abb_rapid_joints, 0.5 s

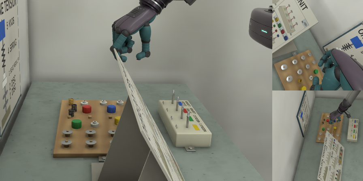R joints -6 32 5 122 -43 -12 18, 484 118 192, 3 -8 -100, 83 56 -2, 18, tips 16 23 106, 17 68 107, 6 44 73, -10 40 65, -21 40 59. Torso joints 841. Base. Camera 511 1062 423, -4 -95 -30, -100 3 5
MoveAbsJ [-6.0,32.5,4.5,122.4,-42.7,-12.4,17.7], vmax, fine, tool0;
g_MoveTo 17.7;
Set_thumb [16.4,23.2,106.1];
Set_index [17.3,68.1,106.6];
Set_middle [6.0,43.7,72.7];
Set_ring [-9.7,40.1,64.9];
Set_little [-21.5,39.5,58.6];
Set_torso [840.6];
Set_base [0.0,0.0,0.0];

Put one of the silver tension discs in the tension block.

MoveAbsJ [-3.7,55.9,1.2,116.1,-49.6,-30.6,8.5], vmax, fine, tool0;
g_MoveTo 20.8;
Set_thumb [16.4,22.1,106.0];
Set_index [16.3,72.4,107.3];
Set_middle [6.0,43.7,74.7];
Set_ring [-9.7,39.9,66.2];
Set_little [-21.2,39.3,59.4];
Set_base [0.0,-0.1,0.0];
